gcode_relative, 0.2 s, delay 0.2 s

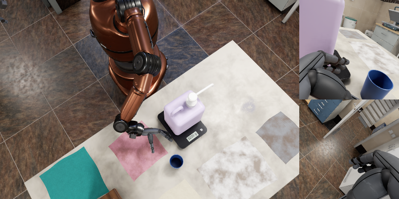R 553 84 1403, 0 0 -100, 100 0 0, 81, tips 13 -10 103, 18 89 104, 3 90 105, -11 90 102. L 267 748 977, 6 91 -42, 100 -6 2, 81, tips 13 10 103, 18 -89 104, 3 -90 105, -11 -90 102. Camera 358 931 2163, -14 -32 -94, -82 57 -7

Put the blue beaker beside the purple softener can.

T2 G91 G1 X-2.6 Y6.0 Z-2.6 A0.0 B0.0 C0.0 S79.6
T2 M100 (thumb) 0.0 -4.4 1.0
T2 M100 (index) 0.0 3.5 1.0
T2 M100 (middle) 0.0 3.5 0.0
T2 M100 (ring) 0.0 5.0 0.0
